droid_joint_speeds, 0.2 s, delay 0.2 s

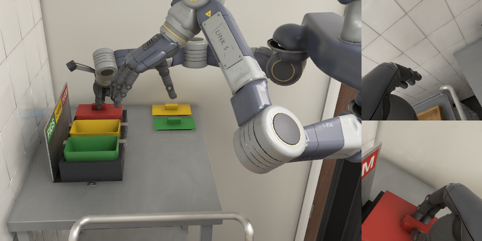R joints 36 87 -85 45 45 -95 108, 637 -458 124, 15 -5 -99, -15 -99 3, 11, tips 15 34 124, 24 60 125, 6 60 125, -10 43 56, -22 42 51. L joints 14 108 -53 75 63 -110 51, 535 49 389, 0 0 -100, -100 0 0, 96, tips 15 12 123, 21 -106 124, 4 -106 125, -13 -107 122, -28 -104 102. Torso joints 573. Base. Camera 623 802 754, -19 -85 -49, -98 20 2

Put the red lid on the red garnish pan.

[0.00, 0.09, -0.15, 0.00, 0.17, 0.03, 0.03, 0.79, -0.001, -0.018, 0.002, 0.001, 0.013, 0.001, 0.000, 0.013, 0.001, 0.000, 0.000, 0.000, 0.000, 0.000, 0.000, 0.01, -0.02, 0.00, 0.03, 0.00, 0.00, 0.01, 0.00, 0.000, 0.000, 0.000, 0.000, 0.000, 0.000, 0.000, 0.000, 0.000, 0.000, 0.000, 0.000, 0.000, 0.000, 0.000, 0.009, 0.000, 0.000, 0.00]
